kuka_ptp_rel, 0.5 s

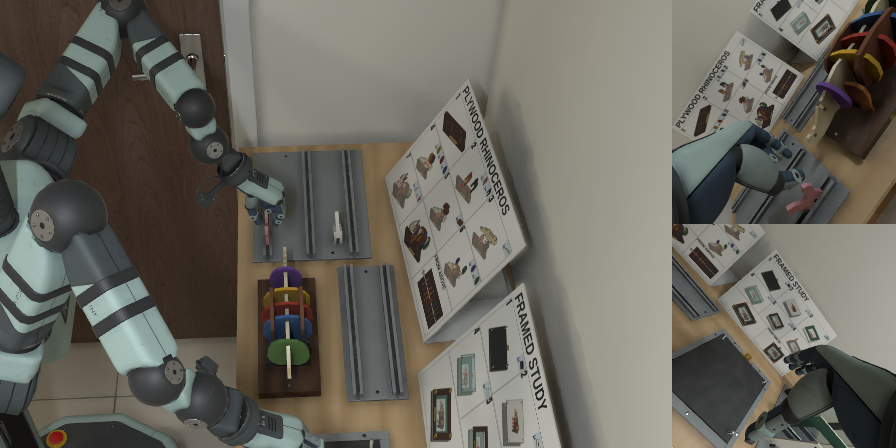R joints 156 -14 -45 126 -45 -4 -11, 455 -308 258, 0 0 -100, 100 0 0, 81, tips 13 -10 103, 18 89 104, 3 90 105, -11 90 102. L joints 132 62 40 133 46 24 -39, 441 243 120, 0 -1 -100, -99 16 0, 10, tips 13 -23 105, 13 -55 106, 5 -37 63, -8 -34 56. Torso joints 726. Base. Camera 473 -968 1522, 5 65 -76, 100 -7 1

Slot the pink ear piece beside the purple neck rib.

L: PTP_REL {A1 -1.40, A2 3.05, A3 -3.07, A4 -0.61, A5 0.10, A6 5.50, A7 2.73}
L: GRIP(10.1)
